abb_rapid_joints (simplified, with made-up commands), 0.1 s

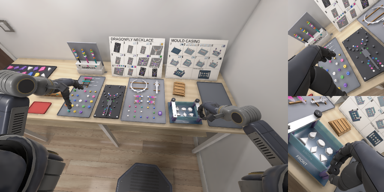R joints 91 58 -101 108 54 -54 6, 438 -299 84, 0 1 -100, 96 27 0, 18, tips 13 29 124, 23 61 125, 6 63 125, -10 43 56, -22 42 51. L joints 89 53 -62 119 58 -92 9, 404 368 230, 0 0 -100, -100 0 0, 96, tips 15 12 123, 21 -106 124, 4 -106 125, -13 -107 122, -28 -104 102. Torso joints 661. Base. Camera 107 6 664, 60 5 -80, 9 -100 0
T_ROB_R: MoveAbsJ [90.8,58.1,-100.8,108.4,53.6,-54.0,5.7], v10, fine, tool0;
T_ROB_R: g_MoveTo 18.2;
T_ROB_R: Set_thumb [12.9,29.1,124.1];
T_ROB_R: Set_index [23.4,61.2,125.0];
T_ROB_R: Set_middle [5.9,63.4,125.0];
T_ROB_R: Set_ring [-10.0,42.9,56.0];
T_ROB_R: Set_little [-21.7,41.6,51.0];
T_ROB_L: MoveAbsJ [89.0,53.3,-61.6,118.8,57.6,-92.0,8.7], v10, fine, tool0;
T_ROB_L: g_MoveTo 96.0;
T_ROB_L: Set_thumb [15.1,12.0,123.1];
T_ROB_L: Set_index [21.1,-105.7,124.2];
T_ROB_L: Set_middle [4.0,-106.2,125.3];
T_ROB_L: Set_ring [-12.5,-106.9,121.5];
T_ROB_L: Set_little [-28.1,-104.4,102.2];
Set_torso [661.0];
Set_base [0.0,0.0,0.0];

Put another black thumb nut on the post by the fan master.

T_ROB_R: MoveAbsJ [89.5,48.1,-100.0,113.8,27.5,-67.9,35.4], v400, fine, tool0;
T_ROB_R: g_MoveTo 3.6;
T_ROB_R: Set_thumb [15.7,40.3,121.4];
T_ROB_R: Set_index [22.9,55.2,123.1];
T_ROB_R: Set_middle [5.8,56.4,122.4];
T_ROB_R: Set_ring [-10.2,43.2,55.8];
T_ROB_R: Set_little [-21.1,40.9,51.2];
T_ROB_L: MoveAbsJ [89.0,53.3,-61.6,118.8,57.7,-92.0,8.6], v10, fine, tool0;
Set_base [0.0,-0.1,0.0];
